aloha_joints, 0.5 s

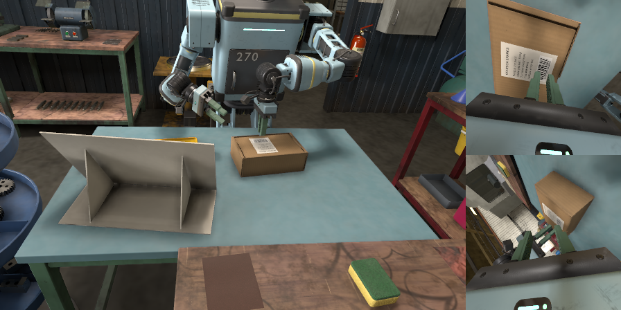R joints 4 21 11 136 67 -68 74, 391 -198 164, 60 70 -39, -50 -5 -86, 44. L joints 97 5 -91 89 79 -88 -1, 426 -53 120, 0 0 -100, -100 -7 0, 14. Torso joints 470. Base. Camera 1366 -362 627, -83 18 -53, 18 98 6
[1.694, 0.084, -1.589, 1.555, 1.378, -1.533, -0.020, 0.13, 0.074, 0.358, 0.188, 2.377, 1.174, -1.178, 1.296, 0.40, 0.470, 0.000, 0.000, 0.000]

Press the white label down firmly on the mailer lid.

[1.814, 0.342, -1.539, 1.837, 1.409, -1.591, -0.004, 0.46, 0.074, 0.358, 0.188, 2.377, 1.174, -1.178, 1.296, 0.40, 0.470, 0.000, 0.000, 0.000]
